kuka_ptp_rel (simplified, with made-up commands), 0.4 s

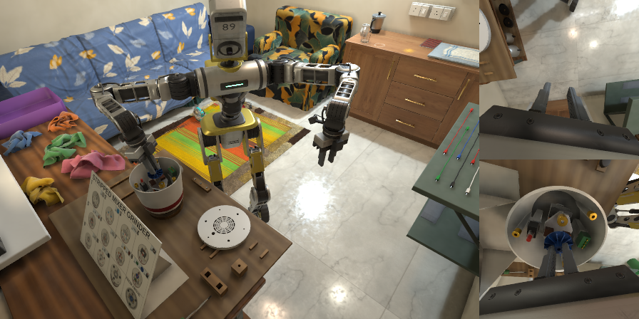R joints 88 96 -81 120 -79 83 -31, 338 -375 223, 14 21 -97, -83 56 0, 14. L joints 102 42 -96 84 -81 93 51, 508 232 249, 0 0 -100, -17 99 0, 33. Torso joints 399. Base. Camera 1150 -238 927, -73 17 -67, 26 97 -3

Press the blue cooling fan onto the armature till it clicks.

R: PTP_REL {A1 -0.64, A2 0.01, A3 -0.56, A4 -0.10, A5 -0.51, A6 -1.03, A7 -0.31}
R: GRIP(0.0)
